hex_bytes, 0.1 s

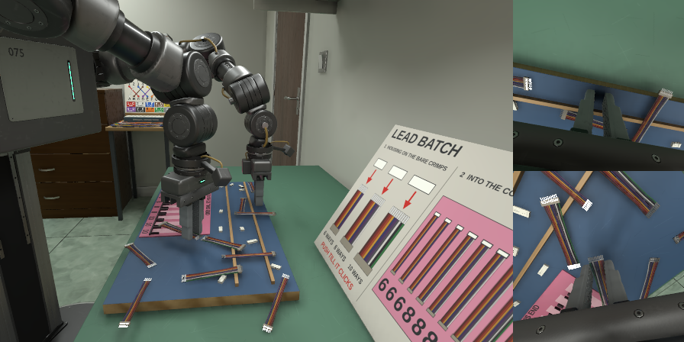R -120 280 535, -3 100 2, -49 0 -87, 18. L 13 306 768, 0 100 0, 13 0 -99, 13. Camera 339, 1 28 96, 100 -2 0

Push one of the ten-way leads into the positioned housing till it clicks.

8097008277D47CB5DCFFF800801800800800800E18
